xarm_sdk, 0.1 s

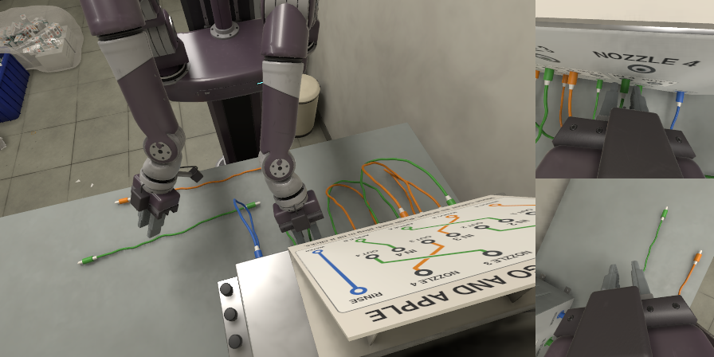R 496 -287 1029, 32 -47 -82, -83 -55 0, 25. L 618 60 987, 56 21 -80, 0 -97 -25, 25. Base. Camera 780 -62 1625, -48 9 -87, 25 97 -4
right.set_servo_cartesian([495.9, -287.0, 1029.2, -179.9, -34.8, -56.5])
right.set_gripper_position(228)
left.set_servo_cartesian([618.2, 60.0, 987.1, -162.5, -33.0, -9.6])
left.set_gripper_position(228)
base.move(0.0, 0.0, 0.0)

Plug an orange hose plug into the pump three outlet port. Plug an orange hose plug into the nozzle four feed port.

right.set_servo_cartesian([452.8, -317.2, 1013.3, -179.9, -34.8, -63.5])
left.set_servo_cartesian([591.8, 52.3, 1015.3, -163.1, -33.4, -4.3])
base.move(0.2, 0.0, 0.0)
